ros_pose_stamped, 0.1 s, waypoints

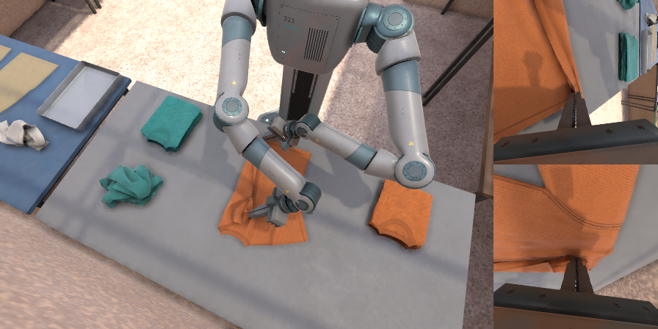R 677 33 39, 26 -58 -77, 97 16 20, 3. L 361 -62 24, 0 -67 -74, 0 -74 67, 4. Base. Camera 863 146 979, -35 -21 -91, -39 92 -6
right_pose: {position: {x: 0.6770, y: 0.0326, z: 0.0387}, orientation: {x: 0.632, y: 0.696, z: -0.136, w: 0.312}}
right_gripper: {position: 0.0032}
left_pose: {position: {x: 0.3609, y: -0.0616, z: 0.0245}, orientation: {x: 0.934, y: -0.001, z: 0.001, w: 0.358}}
left_gripper: {position: 0.0039}
base: {forward: 0.0000, left: 0.0000, turn_left: 0.000}

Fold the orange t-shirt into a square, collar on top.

right_pose: {position: {x: 0.6809, y: 0.0234, z: 0.0687}, orientation: {x: 0.653, y: 0.705, z: -0.112, w: 0.253}}
right_gripper: {position: 0.0004}
left_pose: {position: {x: 0.3600, y: -0.0629, z: 0.0244}, orientation: {x: 0.934, y: -0.002, z: 0.000, w: 0.358}}
left_gripper: {position: 0.0000}
base: {forward: -0.0001, left: 0.0002, turn_left: 0.000}
